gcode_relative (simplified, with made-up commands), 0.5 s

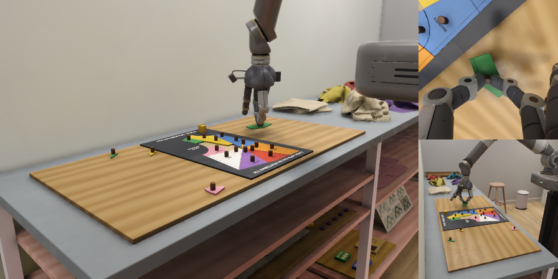R 667 -150 68, 4 -2 -100, 84 -54 4, 6, tips 0 -17 175, 30 107 171, 0 12 178, -30 111 168. Base. Camera -153 670 315, 77 -58 -26, -60 -80 -3

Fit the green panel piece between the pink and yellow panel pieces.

G91 G1 X3.5 Y83.4 Z31.3 A0.0 B0.1 C-28.9 S0.0
M100 (index) 0.0 -2.5 2.2
M100 (ring) 0.0 -8.7 5.4
